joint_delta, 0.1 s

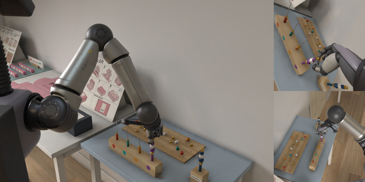R joints 139 13 -66 132 -73 58 41, 277 -429 139, 0 0 -100, 98 -22 0, 4, tips 14 26 90, 15 47 92, 6 37 59, -8 34 53. Torso joints 786. Base. Camera -625 -527 764, 90 16 -41, 17 -99 -1

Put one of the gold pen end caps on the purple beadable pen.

R498502503499503499498499t500501499m500500500r500500500 B500500500
